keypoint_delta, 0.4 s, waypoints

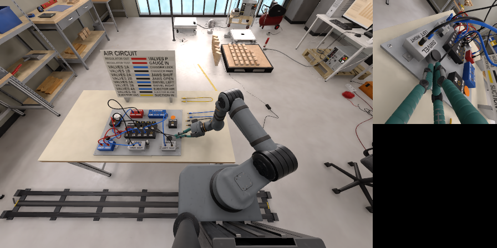R -67 798 413, -86 51 -2, -51 -86 -1, 7. Base. Head 0 57. Camera 841, 0 84 54, 100 0 0

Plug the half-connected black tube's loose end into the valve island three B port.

R559490533507494444515507439
